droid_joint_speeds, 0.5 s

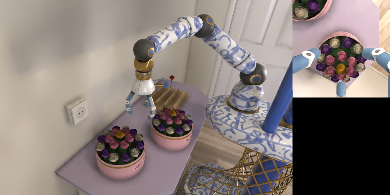R joints -17 50 58 76 -41 76 -22, 412 415 287, -1 1 -100, -13 99 1, 79, tips 0 -48 147, 41 24 147, -41 24 147. Torso joints 584. Base. Camera 90 952 725, 43 -74 -52, -86 -51 3

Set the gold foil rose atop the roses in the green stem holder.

done
